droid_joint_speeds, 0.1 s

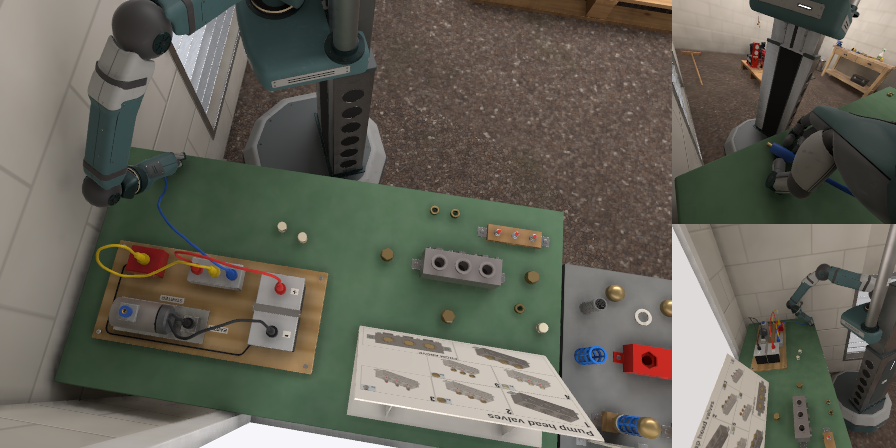R joints -39 67 75 82 -143, 415 246 -3, 7 -41 -91, -98 -18 0, 13, tips 18 27 107, 17 67 108, 6 44 74. Torso joints 700. Base. Camera 127 849 1174, -7 -29 -96, -97 23 1

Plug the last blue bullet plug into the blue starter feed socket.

[0.00, 0.00, 0.00, 0.00, 0.00, 0.94, 0.000, 0.000, 0.000, 0.000, 0.000, 0.000, 0.000, 0.000, 0.000, 0.000, 0.000, 0.000, 0.00]
